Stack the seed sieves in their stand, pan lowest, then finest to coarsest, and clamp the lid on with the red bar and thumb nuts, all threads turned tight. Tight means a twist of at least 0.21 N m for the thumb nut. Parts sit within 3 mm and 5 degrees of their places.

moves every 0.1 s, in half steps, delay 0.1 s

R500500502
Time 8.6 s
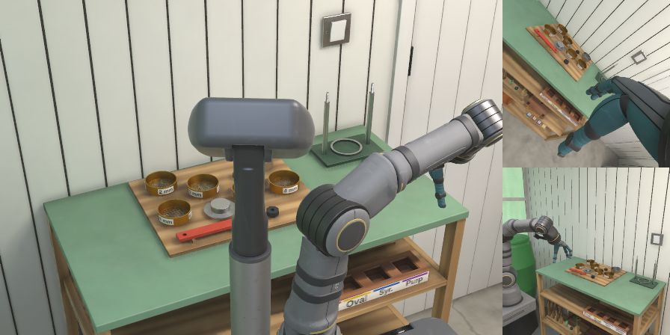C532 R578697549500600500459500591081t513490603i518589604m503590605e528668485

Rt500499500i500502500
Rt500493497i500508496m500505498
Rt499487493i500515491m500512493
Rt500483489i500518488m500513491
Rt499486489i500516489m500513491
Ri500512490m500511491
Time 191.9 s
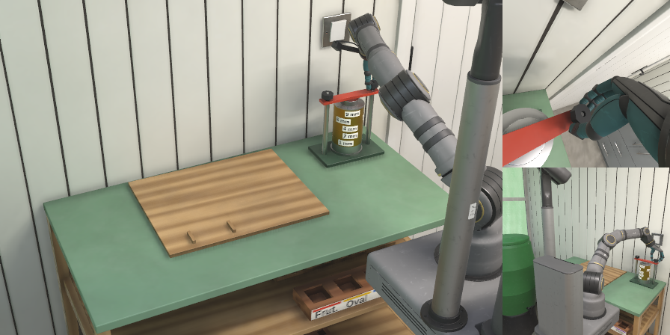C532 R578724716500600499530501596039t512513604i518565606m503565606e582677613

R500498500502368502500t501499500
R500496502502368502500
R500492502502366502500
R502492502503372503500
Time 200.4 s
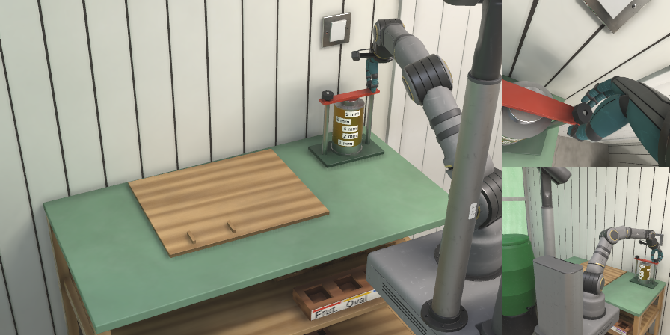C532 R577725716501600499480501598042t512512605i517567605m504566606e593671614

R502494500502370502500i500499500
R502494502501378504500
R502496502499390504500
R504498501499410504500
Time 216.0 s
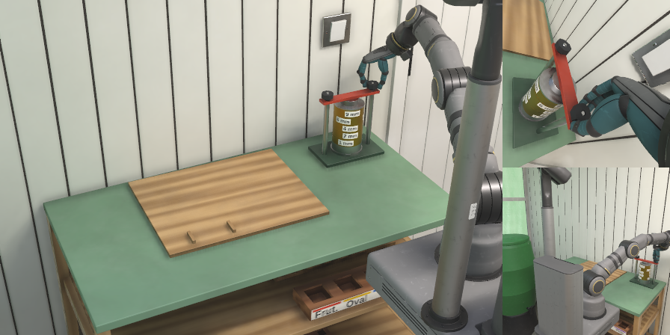C532 R578724716500600500412500547024t511520605i518557607m503556606e607681628

R502500498500622500500t503512496i499494497m500502499
R502498498500630498500t504515496i499492498m500499499
R500498500500632498500t504513497
R500498502502632498500i500489497m500496499
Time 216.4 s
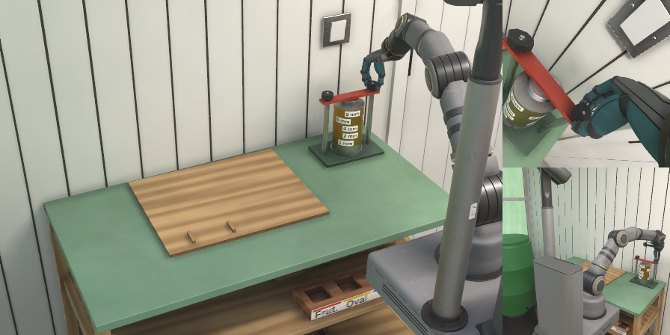C532 R578725716500600498464501593024t511522604i518558605m503558605e595671615

R500496502502634498500t504512497i500488497
R500496502502632498500
R500496502503622497500
R499496504503612497500
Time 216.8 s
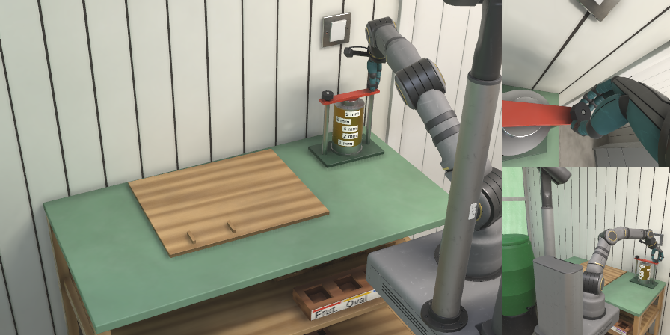C532 R578725716498600499549502587023t512521604i519557605m503556604e580680615

R500496502501590496500
R500498500500558498500t504514497i499491498m500499500
R500498500
hold
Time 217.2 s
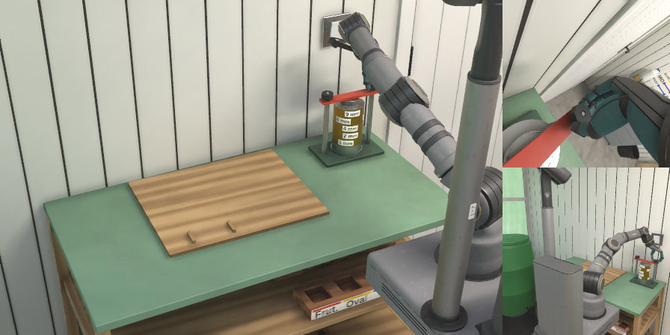C532 R578725716499600500579500561024t511520604i518556605m503556604e580692624

hold
Rt506515496
R500498500500498500500t504509498i499494498
R500498500500496500500t500501500i500499500m500499500
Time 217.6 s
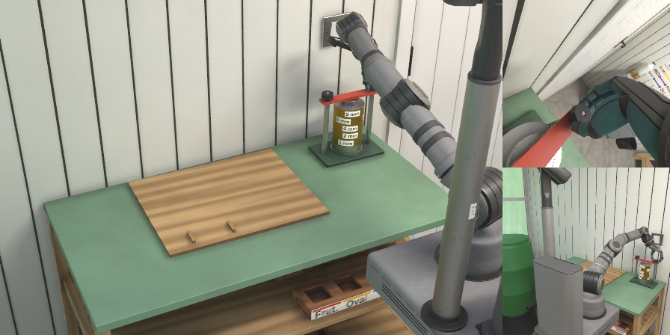C532 R578725716500600500580500560024t511520604i518557606m503556605e581692624

R500498502500490500500t500499500i500501500m500501500
R500498502500482500500t500499500i500501500m500502500
R500498502500460500500t500498500i500502500m500503500
R500498500500426500500t500498500i500503500m500503500e491432441
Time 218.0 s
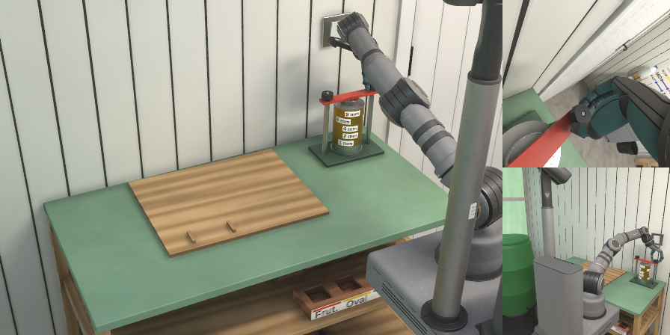C532 R578725717500600500575500566027t510518604i518558606m503557605e579688621

R500500498500394500500t501493500i500508500m500507500
R503500497500376500500t501495500
R502502498500370500500t502497500m500505501
R502500500502370500500
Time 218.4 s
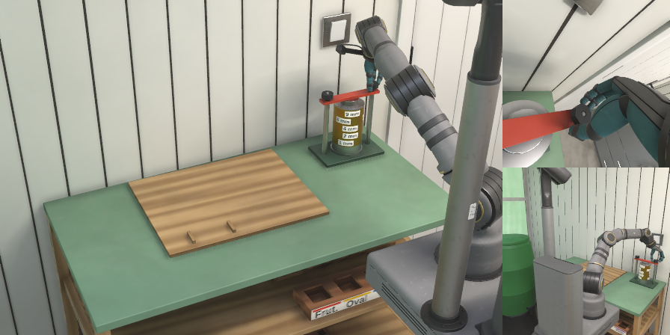C532 R578725716500600499523501597040t511513605i518566606m503564605e586674613

R500496500502370502500
R500492500502368502500
R500492502502372502500
R502494502501382504500
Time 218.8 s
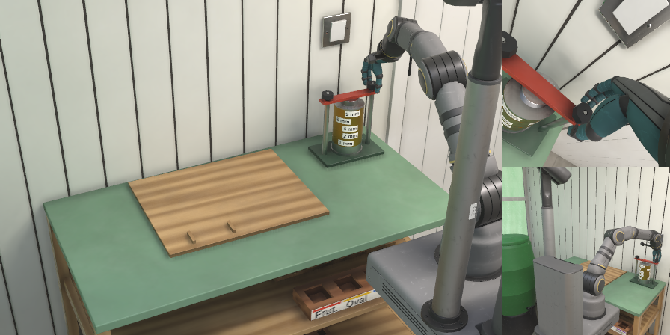C532 R577725716502600499447502585041t512513605i518567606m503566606e602673620

R502496502501394504500
R504498501499420504500
R506500499499454504500
hold
